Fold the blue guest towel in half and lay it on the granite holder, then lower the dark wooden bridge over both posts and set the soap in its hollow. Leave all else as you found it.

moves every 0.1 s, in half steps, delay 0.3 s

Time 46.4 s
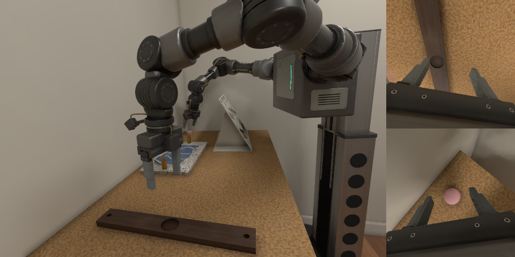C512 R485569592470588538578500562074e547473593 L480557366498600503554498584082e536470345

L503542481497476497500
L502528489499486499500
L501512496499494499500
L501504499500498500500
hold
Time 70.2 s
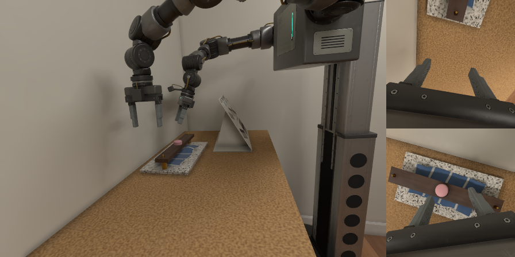C512 R478541493461592490475500597070e526449551 L461529413499600499597501475078e514435390

R501502501
hold
hold
hold
hold
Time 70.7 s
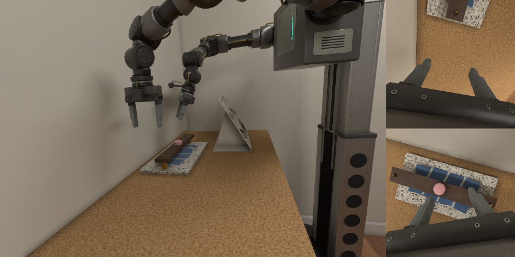C512 R479538495461592490475500597070e526446553 L461529413499600500597501475078e514435390

hold
hold
hold
hold
hold
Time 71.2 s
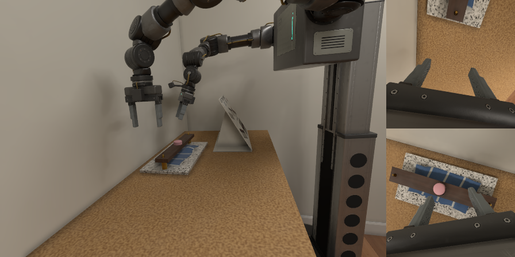C512 R479537495461592490475500597070e526446553 L461529413499600500597501475078e514435390

hold
hold
hold
hold
hold
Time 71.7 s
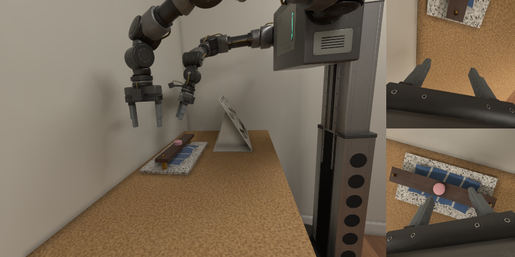C512 R479537495461592490475500597070e526446553 L461529413499600499597501475078e514435390

done
